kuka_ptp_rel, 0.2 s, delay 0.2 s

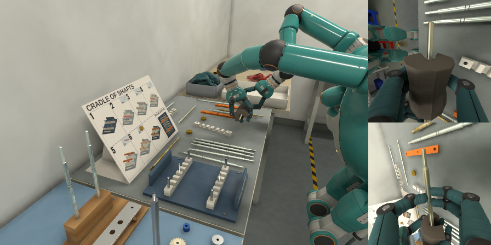R joints 134 48 -126 132 41 -60 -48, 489 -102 122, 66 4 -75, -75 2 -66, 2, tips 0 -11 128, 12 8 130, -12 9 130. L joints 118 25 -111 60 -40 85 45, 473 12 99, -46 1 -89, 89 0 -46, 14, tips 0 17 146, 12 -15 147, -12 -14 147. Torso joints 438. Base. Camera 357 1034 554, 33 -84 -43, -93 -38 1

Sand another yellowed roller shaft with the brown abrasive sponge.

R: PTP_REL {A1 1.57, A2 0.37, A3 -0.63, A4 -2.46, A5 7.32, A6 4.66, A7 -5.89}
R: GRIP(0.0)
L: PTP_REL {A1 1.73, A2 2.21, A3 -0.90, A4 5.46, A5 -3.08, A6 -5.05, A7 2.79}
L: GRIP(0.0)
